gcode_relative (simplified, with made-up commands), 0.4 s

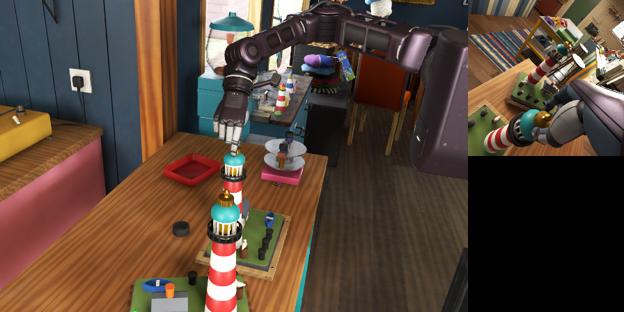R 465 -24 273, 0 -1 -100, -8 100 -1, 14, tips 13 22 104, 13 59 106, 5 37 62, -8 33 55, -18 33 50. Base. Camera 256 769 652, 23 -87 -44, -96 -28 5

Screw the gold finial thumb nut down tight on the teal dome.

G91 G1 X0.5 Y0.6 Z0.4 A0.6 B0.2 C3.8 S0.0
M100 (thumb) 1.2 6.4 -1.7
M100 (index) 0.9 -6.3 -2.5
M100 (little) -0.2 0.0 -1.1
